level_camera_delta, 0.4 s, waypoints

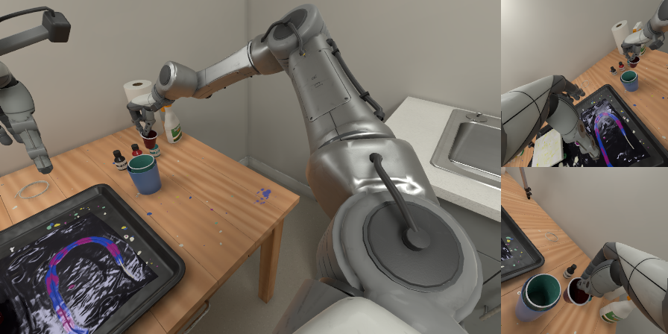R -338 380 655, -21 98 7, -92 -22 32, 0, tips 18 45 134, 18 58 135, 7 49 68, -11 46 60. L -327 201 300, 0 100 0, 76 0 -66, 104, tips 9 10 133, 25 -112 135, 6 -113 135, -11 -113 131. Camera 574, 0 62 78, 100 0 0

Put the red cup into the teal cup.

R476493467501494504501t503532484i507467482m500500500r500500500 L500500500500500500500
